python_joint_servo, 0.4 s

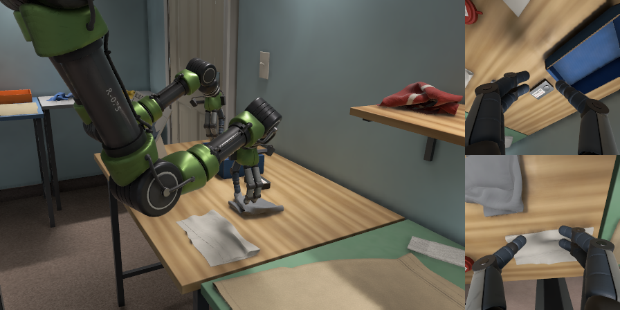R joints -19 16 92 37 -91 117, 535 6 105, 0 0 -100, -2 -100 0, 52, tips 0 -35 145, 12 34 147, -12 34 146. L joints 12 19 99 -15 -77 -151, 631 349 174, 11 -6 -99, 76 64 4, 41, tips 0 30 146, 12 -28 147, -12 -28 147. Torso joints 648. Base. Camera 22 -824 537, 47 82 -32, 87 -49 3
right.servo_j([-0.332, 0.278, 1.608, 0.646, -1.595, 2.034])
right.gripper.move(0.052)
right.move_thumb(0.000, -0.035, 0.145)
right.move_index(0.012, 0.034, 0.147)
right.move_middle(-0.012, 0.034, 0.146)
left.servo_j([0.201, 0.337, 1.719, -0.255, -1.348, -2.636])
left.gripper.move(0.041)
left.move_thumb(0.000, 0.030, 0.146)
left.move_index(0.012, -0.028, 0.147)
left.move_middle(-0.012, -0.028, 0.147)
torso.move(0.648)
base.move(0.000, 0.000, 0.000)

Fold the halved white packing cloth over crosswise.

right.servo_j([-0.341, 0.188, 1.682, 0.643, -1.578, 2.032])
right.gripper.move(0.054)
right.move_thumb(0.000, -0.036, 0.145)
left.servo_j([0.118, 0.242, 1.815, -0.185, -1.371, -2.665])
left.gripper.move(0.042)
left.move_index(0.012, -0.029, 0.147)
left.move_middle(-0.012, -0.029, 0.147)
